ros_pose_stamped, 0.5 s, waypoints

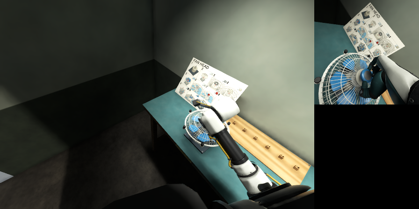R 387 -391 169, -3 1 -100, 77 -64 -3, 23, tips 17 21 107, 17 72 108, 6 45 63, -10 42 56, -22 42 51. Base. Head -15 46. Camera 70 -26 708, 67 -18 -72, -26 -97 0
pose: {position: {x: 0.3869, y: -0.3907, z: 0.1693}, orientation: {x: -0.905, y: -0.426, z: 0.009, w: 0.010}}
gripper: {position: 0.0225}
thumb: {thumb_x: 0.0168, thumb_y: 0.0209, thumb_z: 0.1066}
index: {index_x: 0.0166, index_y: 0.0721, index_z: 0.1078}
middle: {middle_x: 0.0061, middle_y: 0.0448, middle_z: 0.0629}
ring: {ring_x: -0.0098, ring_y: 0.0423, ring_z: 0.0560}
little: {little_x: -0.0218, little_y: 0.0418, little_z: 0.0505}
base: {forward: 0.0000, left: 0.0000, turn_left: 0.000}
head: {pan: -0.262, tilt: 0.802}

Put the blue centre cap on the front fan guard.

pose: {position: {x: 0.3858, y: -0.3906, z: 0.1640}, orientation: {x: -0.905, y: -0.426, z: 0.011, w: 0.008}}
gripper: {position: 0.0073}
thumb: {thumb_x: 0.0171, thumb_y: 0.0287, thumb_z: 0.1044}
index: {index_x: 0.0176, index_y: 0.0640, index_z: 0.1054}
middle: {middle_x: 0.0061, middle_y: 0.0449, middle_z: 0.0628}
ring: {ring_x: -0.0099, ring_y: 0.0425, ring_z: 0.0559}
little: {little_x: -0.0214, little_y: 0.0418, little_z: 0.0505}
head: {pan: -0.261, tilt: 0.802}
